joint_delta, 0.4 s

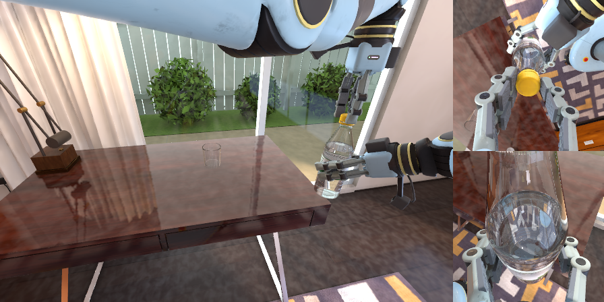R joints 51 -12 32 53 -67 -84, 655 78 199, 20 84 -50, 97 -23 0, 60. L joints 76 -16 30 -4 -105 -55, 652 63 336, -1 0 -100, -94 -35 1, 30. Torso joints 522. Head 34 28. Camera 148 51 476, 73 49 -47, 56 -83 0

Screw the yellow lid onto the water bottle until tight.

R495499511495498501495 L499499500497501149470 E500500
